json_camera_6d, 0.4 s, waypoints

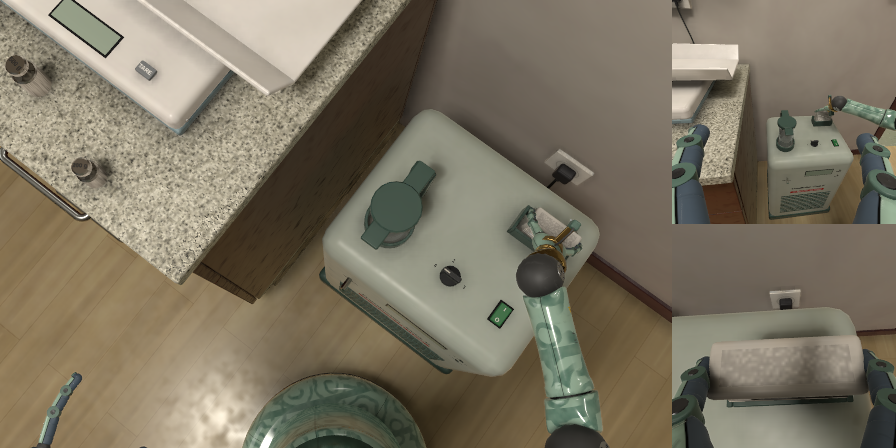R 366 9 1114, 40 -39 83, 80 60 -10, 83, tips 0 -46 97, 0 47 96. L -227 191 657, 69 -64 35, 70 70 -11, 83, tips 0 50 96, 0 -49 97. Camera 1867, 1 -18 -98
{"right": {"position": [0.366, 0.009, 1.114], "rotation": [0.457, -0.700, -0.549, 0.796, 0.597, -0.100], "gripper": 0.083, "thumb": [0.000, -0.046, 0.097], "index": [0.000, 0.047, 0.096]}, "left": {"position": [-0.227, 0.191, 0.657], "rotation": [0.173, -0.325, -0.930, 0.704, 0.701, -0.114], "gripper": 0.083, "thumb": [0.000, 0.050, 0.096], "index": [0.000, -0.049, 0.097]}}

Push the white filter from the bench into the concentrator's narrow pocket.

{"right": {"position": [0.366, 0.010, 1.114], "rotation": [0.465, -0.702, -0.539, 0.791, 0.604, -0.103], "gripper": 0.083, "thumb": [0.000, -0.049, 0.096], "index": [0.000, 0.049, 0.096]}, "left": {"position": [-0.227, 0.191, 0.657], "rotation": [0.175, -0.324, -0.930, 0.705, 0.701, -0.112], "gripper": 0.083, "thumb": [0.000, 0.050, 0.096], "index": [0.000, -0.049, 0.097]}}
